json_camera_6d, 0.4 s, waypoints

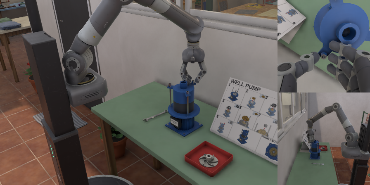R 286 -73 1479, 8 89 45, -96 -5 26, 18, tips 0 -22 176, 30 20 178, 0 20 178, -30 19 178. Camera 891, -8 -89 -45
{"arm": {"position": [0.286, -0.073, 1.479], "rotation": [-0.253, 0.457, -0.853, -0.964, -0.048, 0.260], "gripper": 0.018, "thumb": [0.000, -0.022, 0.176], "index": [0.030, 0.020, 0.178], "middle": [0.000, 0.020, 0.178], "ring": [-0.030, 0.019, 0.178]}}

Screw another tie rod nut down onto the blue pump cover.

{"arm": {"position": [0.286, -0.072, 1.479], "rotation": [-0.326, 0.451, -0.831, -0.942, -0.083, 0.325], "gripper": 0.008, "thumb": [0.000, -0.016, 0.176], "index": [0.030, 0.013, 0.178], "middle": [0.000, 0.014, 0.178], "ring": [-0.030, 0.013, 0.178]}}
